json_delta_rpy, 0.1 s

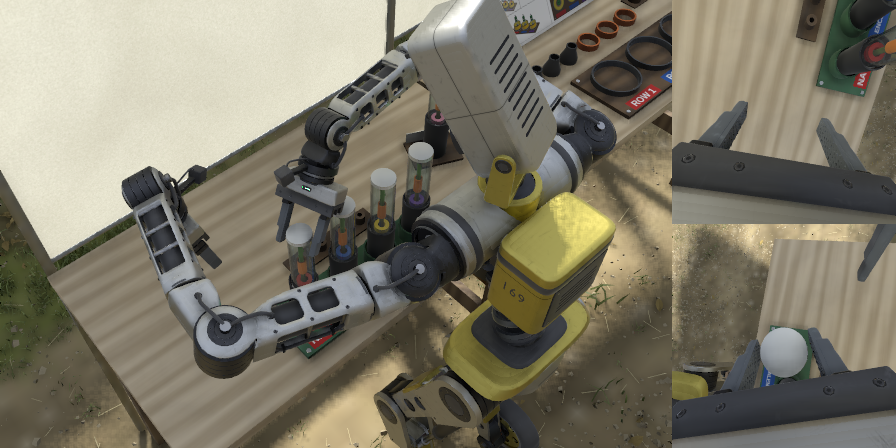R 262 272 243, -19 53 -83, 94 34 0, 57. L 400 395 203, -1 -29 -96, -100 1 0, 85. Base. Camera -386 707 1261, 49 -39 -78, -65 -76 -3

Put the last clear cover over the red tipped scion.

{"right": {"grip": 0.61}}
